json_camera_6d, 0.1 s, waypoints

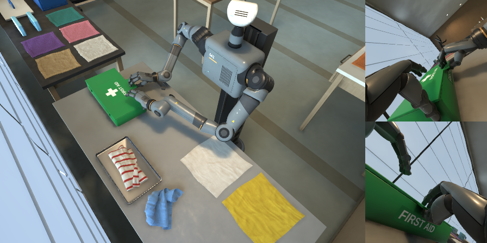R -315 -227 1457, -81 50 29, -51 -38 -77, 7, tips 16 38 121, 25 61 124, 6 63 124, -14 60 120. L -267 -127 1360, -53 15 83, 60 76 24, 96, tips 16 16 121, 29 -106 123, 6 -107 125, -18 -107 121. Base. Camera 1106, 3 -60 -80
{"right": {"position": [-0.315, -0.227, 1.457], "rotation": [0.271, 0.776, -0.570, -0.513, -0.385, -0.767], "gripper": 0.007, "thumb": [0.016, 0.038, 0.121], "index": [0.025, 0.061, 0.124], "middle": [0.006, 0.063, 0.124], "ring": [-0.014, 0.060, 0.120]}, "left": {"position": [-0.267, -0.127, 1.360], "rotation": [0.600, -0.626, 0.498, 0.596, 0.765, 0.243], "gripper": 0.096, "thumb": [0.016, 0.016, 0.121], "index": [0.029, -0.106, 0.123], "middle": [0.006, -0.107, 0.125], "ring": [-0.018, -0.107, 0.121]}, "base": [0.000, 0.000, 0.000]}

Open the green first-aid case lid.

{"right": {"position": [-0.314, -0.224, 1.455], "rotation": [0.267, 0.769, -0.581, -0.544, -0.378, -0.750], "gripper": 0.000, "thumb": [0.021, 0.066, 0.109], "index": [0.023, 0.042, 0.116], "middle": [0.006, 0.051, 0.119], "ring": [-0.014, 0.055, 0.119]}, "left": {"position": [-0.268, -0.130, 1.363], "rotation": [0.591, -0.635, 0.498, 0.598, 0.759, 0.258], "gripper": 0.090, "thumb": [0.022, -0.005, 0.127], "index": [0.029, -0.107, 0.123], "middle": [0.006, -0.108, 0.124], "ring": [-0.018, -0.107, 0.121]}, "base": [0.000, 0.000, 0.001]}
